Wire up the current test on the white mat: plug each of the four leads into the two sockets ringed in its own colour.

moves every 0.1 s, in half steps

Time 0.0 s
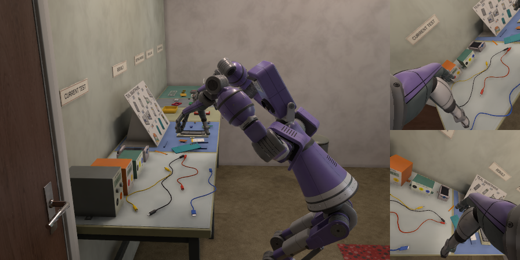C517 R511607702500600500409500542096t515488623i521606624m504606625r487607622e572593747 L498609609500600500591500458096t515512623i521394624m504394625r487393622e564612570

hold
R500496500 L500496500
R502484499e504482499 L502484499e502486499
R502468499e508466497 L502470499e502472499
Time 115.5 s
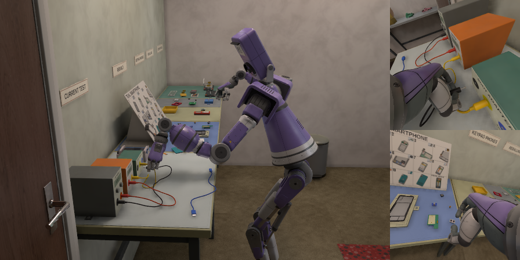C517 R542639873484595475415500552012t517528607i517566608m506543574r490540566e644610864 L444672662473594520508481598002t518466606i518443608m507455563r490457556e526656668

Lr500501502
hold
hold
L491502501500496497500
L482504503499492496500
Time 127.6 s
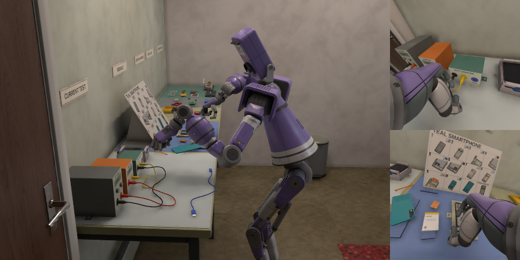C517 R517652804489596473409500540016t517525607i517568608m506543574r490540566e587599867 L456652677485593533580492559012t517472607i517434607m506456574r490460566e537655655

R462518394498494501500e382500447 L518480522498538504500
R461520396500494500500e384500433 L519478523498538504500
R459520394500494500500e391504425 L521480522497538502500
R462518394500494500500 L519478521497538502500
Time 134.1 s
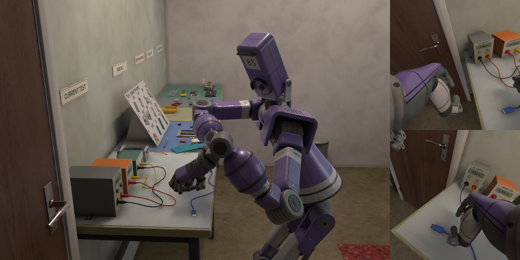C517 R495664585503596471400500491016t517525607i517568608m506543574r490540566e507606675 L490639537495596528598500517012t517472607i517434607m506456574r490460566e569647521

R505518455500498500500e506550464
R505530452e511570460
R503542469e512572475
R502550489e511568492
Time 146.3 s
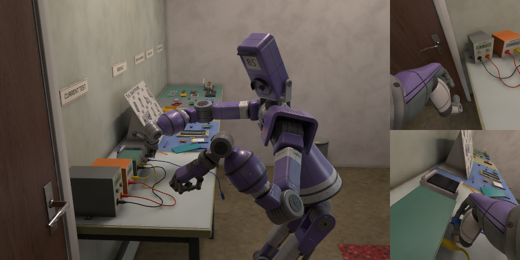C517 R436673686473596495509507599003t514534606i518559608m507545563r490543556e509614702 L491639536495596528598500517012t517472607i517434607m506456574r490460566e569647520

Rt500499500i500500501
Ri500501500
R500502500t500498500i500501499
Rt500497500i500501499
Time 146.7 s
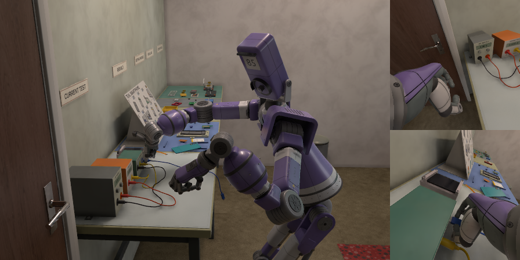C517 R436673686473596495508507599006t513532606i518562608m507545563r490543556e509614703 L490639536495596529598500517012t517472607i517434607m506456574r490460566e569647520

Rt501495500i500505499m500500502r500499502
Rt503494500m500499506r500499505
R509500499498500501500t504494501r500499505
R517500496499500506500t505495501i499500500m500500506r500499506
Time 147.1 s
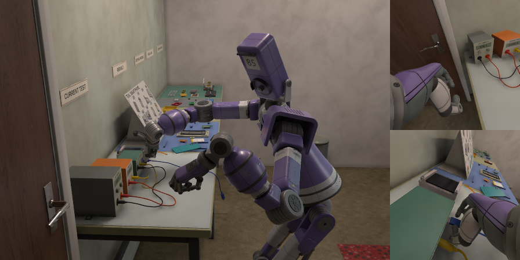C517 R437672687472596495508508599013t517527606i518567608m507544568r490541561e509613704 L490639537495596528598500517012t517472607i517434607m506456574r490460566e569647521

R525500494499502508500t504496501m500500506r500499505
R531500495497502510500i500499500r500499504
R529502496497500510500
R522500499497500507500t499502500
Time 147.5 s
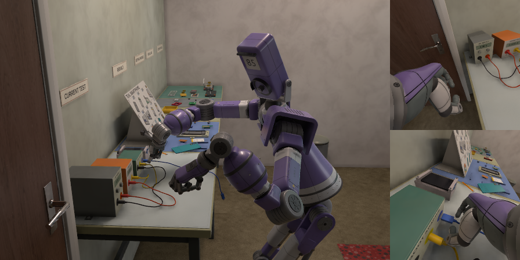C517 R442672686465594493508511599015t519524606i517566608m507544573r490540566e512614712 L490639536495596529598500517012t517472607i517434607m506456574r490460566e569647520

R512500499t498503500
Rt498503500
R500500500m500500501
hold
Rt500502500i500497500
R498502501t500504500i500495500
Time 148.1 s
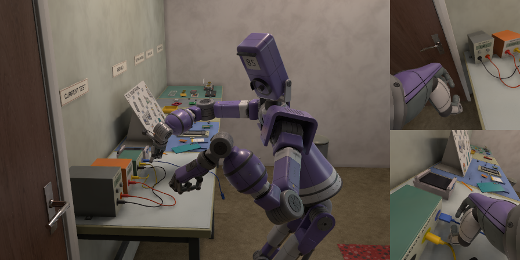C517 R443672686465593493509511599011t517528607i518565608m507544574r490540566e512614713 L490639536495596529598500517012t517472607i517434607m506456574r490460566e569647520

R498504501t500504500
Rt500504500i501495500
Ri501495500
R499500498t500502500i501495500
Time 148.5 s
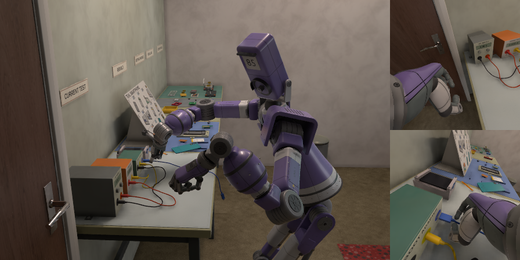C517 R443673686465593493508511599003t517533607i519559608m507544574r490540566e512614713 L490639536495596528598500517012t517472607i517434607m506456574r490460566e569647520

R497500500t500502500i500495500
R493498500t500503500i500495500
R488496501t500503500i500495500
R486496500t500504500i500500499
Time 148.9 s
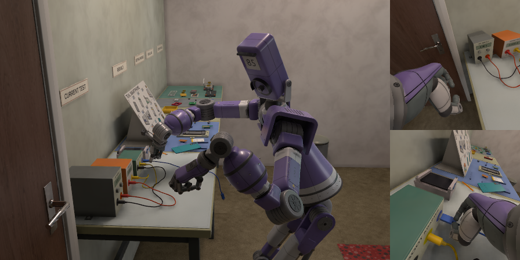C517 R442673686465594493509511599000t517535607i519554609m507544574r490540566e512614712 L490639537495596528598500517012t517472607i517434607m506456574r490460566e569647520

R484498499t500501499i500501499
R480498499t501503497i501494497m500500499
R477498499t501503498m500500498r500500498
Ri502491497m500500497
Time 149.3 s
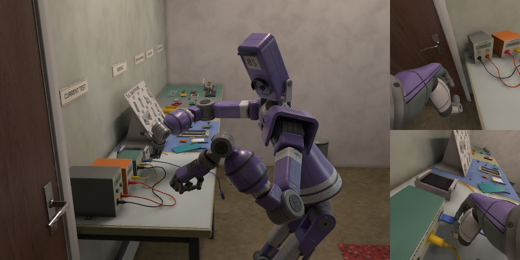C517 R441672686466594493509511599000t517538605i519555608m507544573r490540565e512614711 L491639537494596528598500517012t517472607i517434607m506456574r490460566e569647520

Rt501502499i501493497r500500498
R484498499
hold
hold
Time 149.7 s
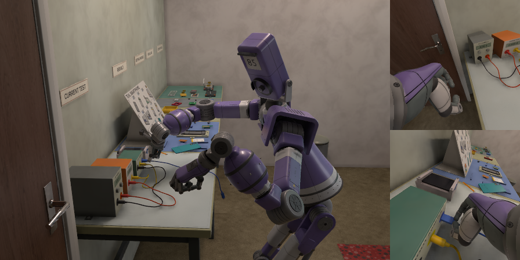C517 R441672686466594493509511599000t517537606i519554609m507544571r490540563e511614710 L491639537494596528598500517012t517472607i517434607m506456574r490460566e569647520

R494500499i501494497
R504500499t501499500i501498498
R509500499t500495502i499506499m499500502r500500502
R510498498t500492502i499511500r500500503
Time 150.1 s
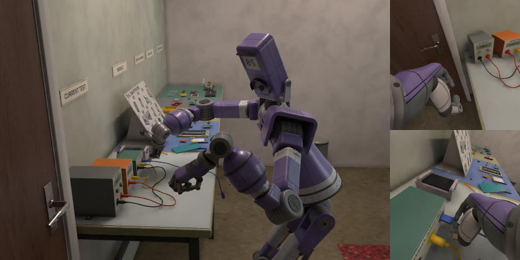C517 R441672686465593493508511599000t518536606i519555607m506544572r490540564e512614712 L490639537495596528598500517012t517472607i517434607m506456574r490460566e569647520

R512488499t499492502i498512500m500500502
R510476500t500495500i499507500
R510470500t500498499i500502500m500500501
R509470499
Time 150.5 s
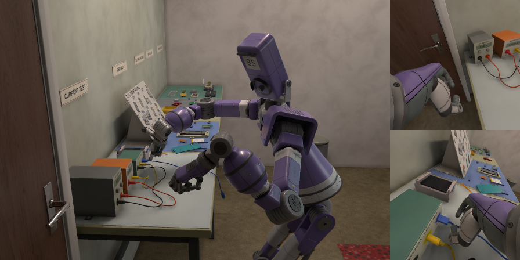C517 R443669686465593493508511599012t517528607i517566608m506544574r490540566e513612714 L490639536495596529598500517012t517472607i517434607m506456574r490460566e569647520

R506482498
hold
hold
hold
R513494498502502499500
